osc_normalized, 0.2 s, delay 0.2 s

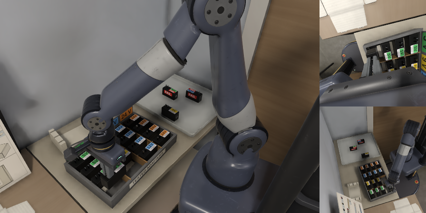R 366 216 124, 0 -1 -100, 99 -16 0, 6. Base. Camera 53 535 705, 35 -71 -62, -89 -46 3

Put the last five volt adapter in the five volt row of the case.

[0.013, -0.002, -0.102, 0.000, 0.000, 0.000, 1.00, 0.000, 0.000, 0.000]
